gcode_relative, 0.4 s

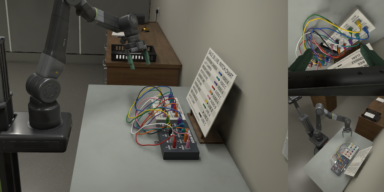R 513 212 1107, 30 -30 -91, 72 70 1, 110. Base. Camera 369 -1478 1664, 9 91 -39, 100 -8 6

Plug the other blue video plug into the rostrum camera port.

G91 G1 X-11.5 Y-5.8 Z2.7 A-0.8 B-0.6 C2.7 S110.0
